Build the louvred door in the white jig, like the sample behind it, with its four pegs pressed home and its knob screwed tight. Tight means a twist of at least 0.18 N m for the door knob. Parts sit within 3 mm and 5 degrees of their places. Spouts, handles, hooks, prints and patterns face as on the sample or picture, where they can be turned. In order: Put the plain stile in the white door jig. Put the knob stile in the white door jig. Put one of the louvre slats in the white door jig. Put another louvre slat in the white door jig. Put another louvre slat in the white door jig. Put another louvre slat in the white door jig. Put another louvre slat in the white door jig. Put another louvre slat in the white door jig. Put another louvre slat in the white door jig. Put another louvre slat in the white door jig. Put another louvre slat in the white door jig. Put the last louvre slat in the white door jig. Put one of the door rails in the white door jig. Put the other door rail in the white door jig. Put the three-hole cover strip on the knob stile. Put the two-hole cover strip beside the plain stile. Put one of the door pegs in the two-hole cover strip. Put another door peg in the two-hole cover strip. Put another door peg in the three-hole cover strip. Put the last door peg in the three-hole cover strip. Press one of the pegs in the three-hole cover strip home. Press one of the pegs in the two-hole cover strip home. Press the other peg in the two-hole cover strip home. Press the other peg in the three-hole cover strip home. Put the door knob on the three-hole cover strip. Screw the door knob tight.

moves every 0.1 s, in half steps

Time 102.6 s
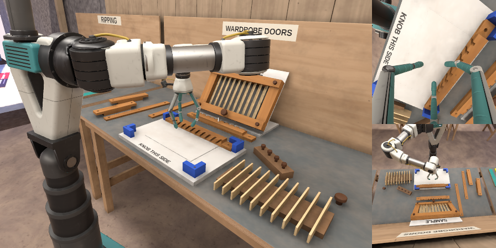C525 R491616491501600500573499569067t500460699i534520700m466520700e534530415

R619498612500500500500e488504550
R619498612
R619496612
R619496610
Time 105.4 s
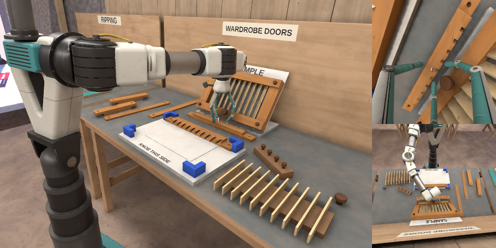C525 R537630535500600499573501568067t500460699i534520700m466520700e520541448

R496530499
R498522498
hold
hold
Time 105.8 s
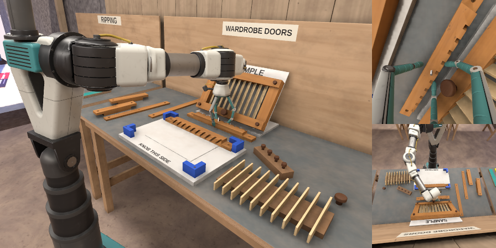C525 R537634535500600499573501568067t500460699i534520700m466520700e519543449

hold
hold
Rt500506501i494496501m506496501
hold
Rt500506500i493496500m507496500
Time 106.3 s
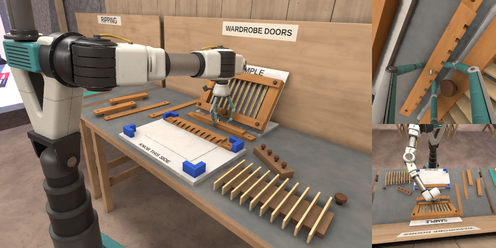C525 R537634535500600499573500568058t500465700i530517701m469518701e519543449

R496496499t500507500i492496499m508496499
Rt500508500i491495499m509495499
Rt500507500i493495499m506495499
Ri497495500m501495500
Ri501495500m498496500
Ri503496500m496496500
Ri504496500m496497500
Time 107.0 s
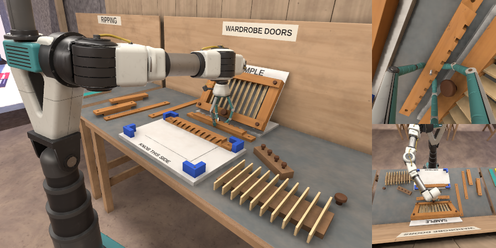C525 R537634535500600499573500568049t500467701i524516701m474516701e519543449

hold
hold
R493476495
R490454492
R485434487
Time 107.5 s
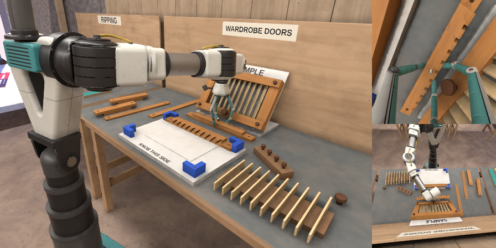C525 R537632534500600499573501568053t500467701i528516701m471517701e520542448

R480428484
R483448485
hold
hold
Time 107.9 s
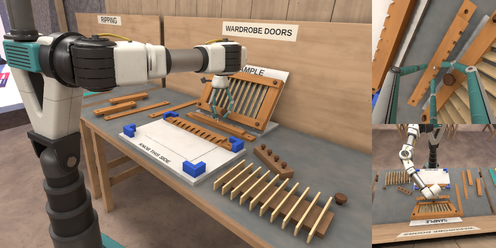C525 R535623532500600500573500568047t500473700i528512701m471514701e523537444

hold
hold
R505510505500498500500t500497499i498502499m504501499
R511520512502496500500t500492499i502505499m499504499
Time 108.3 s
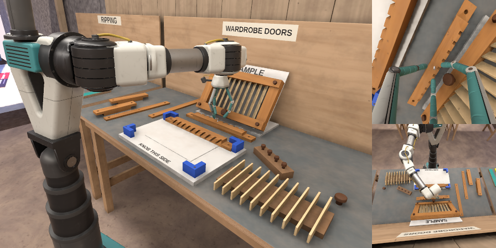C525 R535623532500600499573500568047t500473700i527513700m472514700e523537445

R510522510t500487500i507507499m493506499
R506512507
Rt500495500
Ri502501500m499501500
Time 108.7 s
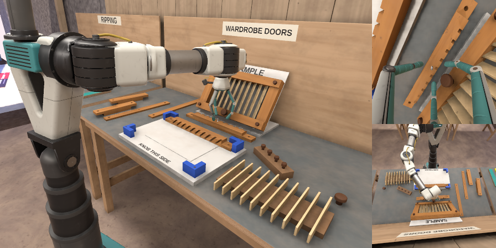C525 R537626534500600500572500569067t500460700i534519700m465520699e521539446

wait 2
R496514499
R496530499
R496546499
R498546500500502498500
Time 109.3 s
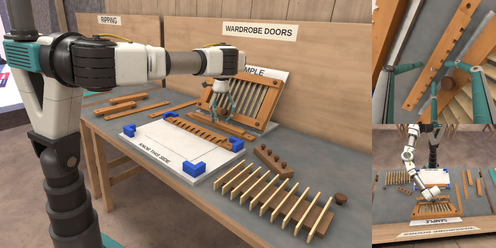C525 R536630534500600500572500569067t500460700i535520700m465520700e521541447

R498534498
hold
R498504498500500500500
hold
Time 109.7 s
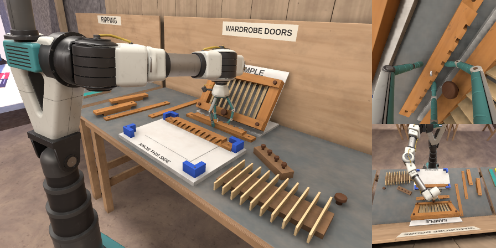C525 R537635534501600500573500569067t500460700i535520700m465520699e520544447

hold
hold
Rt500511501i489494501m511494501
hold
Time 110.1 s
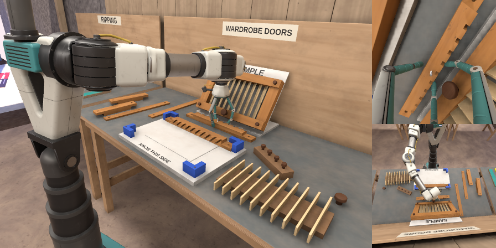C525 R537635534500600500572500569062t500463700i533519700m468519700e520544448

Rt500512500i489494500m511493500
Rt500514499i488492499m512491499
Ri489490498m511490498
Ri493491499m507490499
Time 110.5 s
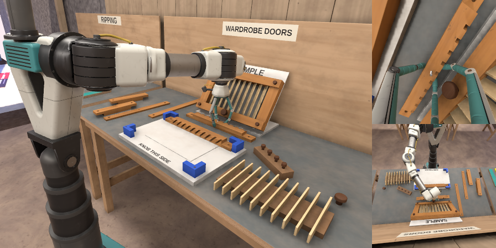C525 R537635534500600500572500569044t500469702i520516701m478517701e520544448

Ri500492499m502491499
Ri504493500m499491500
Ri506494501m497491500
hold
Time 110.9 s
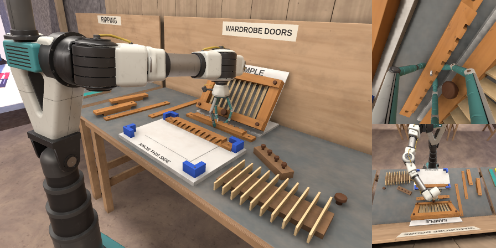C525 R537635534500600500572500569045t500469702i522516702m478517702e520544448

hold
R493476495
R490454492
R485434487e515462483
R480428484
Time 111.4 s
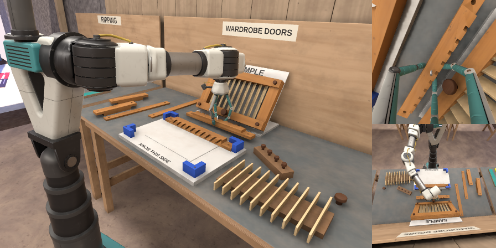C525 R536630533500600500572500569047t500468702i524517702m476516702e522541446

R483444485
hold
hold
hold
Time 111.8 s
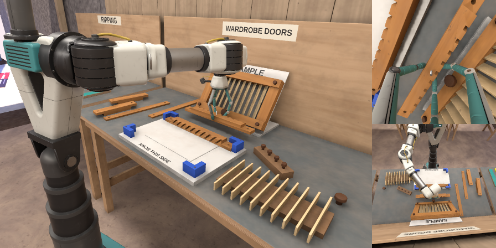C525 R534624531500600500572500569047t500468702i524517702m476516702e523537443

hold
R496476499
R493456495
R473436479
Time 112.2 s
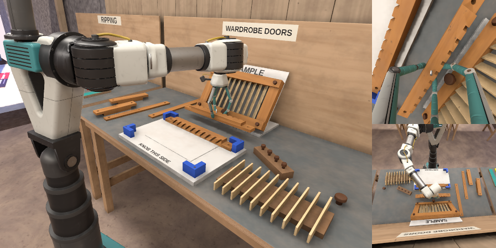C525 R534620531500600500572500569047t500468702i524517702m476516702e524535443

R447432454
R419448427
R398470405
R386486395
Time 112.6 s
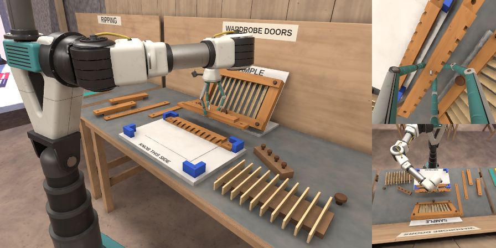C525 R521613520501600500572499569047t500468702i524517702m476516702e529530433

R379494390500500502500
R377494389e524492421
R377496389500498502500e520492428
R377496389
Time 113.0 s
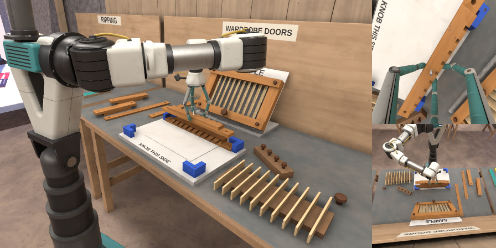C525 R502613502501600502572498569047t500468702i524517702m476516702e533529420

R376498387500498500500
R379496388
R379496388
R386500395e506500472
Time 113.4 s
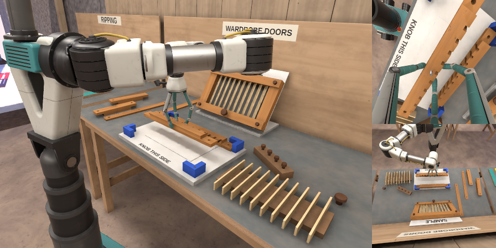C525 R483613483501600502572497570047t500468702i524517702m476516702e535529412

R396506405e503502485
R425518432e504504491
R452528457500500502500
R476526481
